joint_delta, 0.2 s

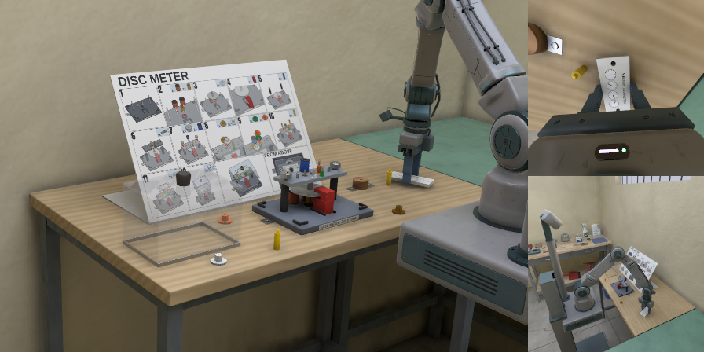R joints 9 43 -22 107 26 35 -69, 506 -215 19, 0 0 -100, 37 -93 0, 49. Torso joints 557. Base. Camera -737 1322 631, 73 -61 -31, -63 -78 5

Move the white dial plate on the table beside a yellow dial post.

R501502502500501498499494
